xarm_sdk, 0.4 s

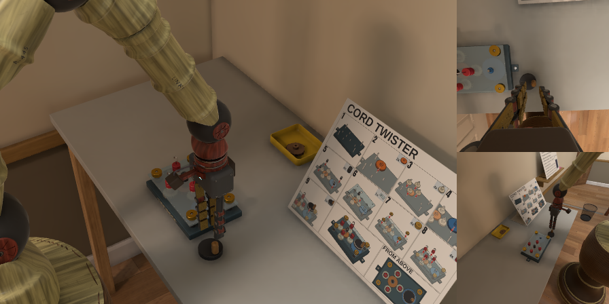R 451 50 100, 1 1 -100, 5 -100 -1, 29. Base. Camera 41 -740 1034, 38 67 -64, 87 -50 -1
arm.set_servo_cartesian([450.7, 50.0, 100.3, -179.5, -0.5, 2.6])
arm.set_gripper_position(188)
base.move(0.0, 0.0, 0.0)

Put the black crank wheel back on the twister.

arm.set_servo_cartesian([451.1, 48.6, 75.9, -180.1, -0.5, 2.7])
base.move(0.1, 0.0, 0.0)
